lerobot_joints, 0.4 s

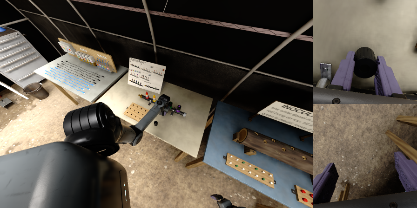R joints 7 -2 -10 92 -2 -99 12, 468 -163 925, 0 0 -100, 0 100 0, 94. L joints 7 6 39 79 0 -89 4, 386 530 862, 0 0 -100, -69 72 0, 34. Torso joints 597. Base. Head 73 55. Camera 181 69 1719, 16 55 -82, 96 -29 0
{"right_j1.pos": 7.3, "right_j2.pos": -1.6, "right_j3.pos": -10.4, "right_j4.pos": 91.7, "right_j5.pos": -1.7, "right_j6.pos": -99.2, "right_j7.pos": 12.2, "right_grip.pos": 100, "left_j1.pos": 7.3, "left_j2.pos": 6.1, "left_j3.pos": 38.7, "left_j4.pos": 79.1, "left_j5.pos": 0.3, "left_j6.pos": -88.6, "left_j7.pos": 4.3, "left_grip.pos": 36, "t1.pos": 596.6, "forward.pos": 0.0, "left.pos": 0.0, "turn_left.pos": 0.0, "pan.pos": 73.4, "tilt.pos": 54.9}

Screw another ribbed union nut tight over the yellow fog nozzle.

{"right_j1.pos": 7.3, "right_j2.pos": -1.6, "right_j3.pos": -10.4, "right_j4.pos": 91.7, "right_j5.pos": -1.7, "right_j6.pos": -99.2, "right_j7.pos": 12.2, "right_grip.pos": 100, "left_j1.pos": 6.7, "left_j2.pos": 8.6, "left_j3.pos": 32.6, "left_j4.pos": 87.8, "left_j5.pos": 23.2, "left_j6.pos": -98.7, "left_j7.pos": 33.7, "left_grip.pos": 32, "t1.pos": 596.6, "forward.pos": -0.1, "left.pos": 0.1, "turn_left.pos": 0.0, "pan.pos": 73.4, "tilt.pos": 54.9}
